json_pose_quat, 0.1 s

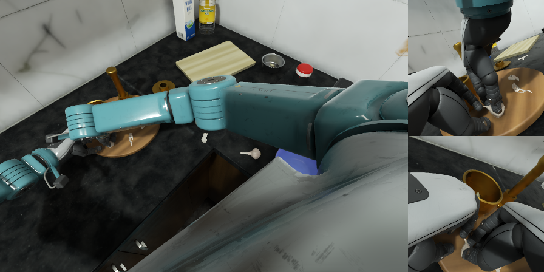R 554 2 36, -3 17 -98, 86 -51 -11, 1, tips 17 38 124, 22 55 126, 5 54 125. L 564 31 40, 8 -51 -85, -68 60 -43, 6, tips 15 -31 124, 15 -61 125, 6 -44 75. Base. Head -37 57. Camera 105 -42 583, 43 -32 -84, -60 -80 0
{"right": {"position": [0.554, 0.002, 0.036], "rotation": [0.083, -0.867, -0.490, -0.030], "gripper": 0.001, "thumb": [0.017, 0.038, 0.124], "index": [0.022, 0.055, 0.126], "middle": [0.005, 0.054, 0.125]}, "left": {"position": [0.564, 0.031, 0.040], "rotation": [0.061, 0.363, -0.892, 0.264], "gripper": 0.006, "thumb": [0.015, -0.031, 0.124], "index": [0.015, -0.061, 0.125], "middle": [0.006, -0.044, 0.075]}, "base": [0.000, 0.000, 0.000], "head": [-0.642, 0.999]}

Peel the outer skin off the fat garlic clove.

{"right": {"position": [0.554, 0.002, 0.031], "rotation": [0.082, -0.868, -0.488, -0.029], "gripper": 0.000, "thumb": [0.019, 0.060, 0.115], "index": [0.020, 0.039, 0.119], "middle": [0.005, 0.049, 0.122]}, "left": {"position": [0.564, 0.031, 0.039], "middle": [0.006, -0.043, 0.074]}, "head": [-0.644, 0.999]}
